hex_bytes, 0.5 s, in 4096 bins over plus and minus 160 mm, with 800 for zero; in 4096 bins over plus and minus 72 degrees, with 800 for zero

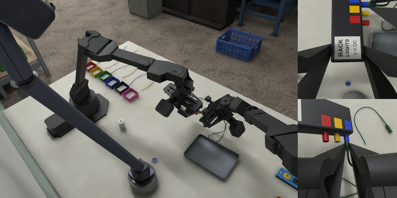R 140 705 631, -37 75 55, 74 -11 66, 6. L 60 670 615, 6 99 13, 68 6 -73, 44. Camera 789, -8 69 72, 99 11 0

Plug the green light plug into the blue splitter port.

7D98757D97F880B7D7FFF85B8438047CB81F7F67FE
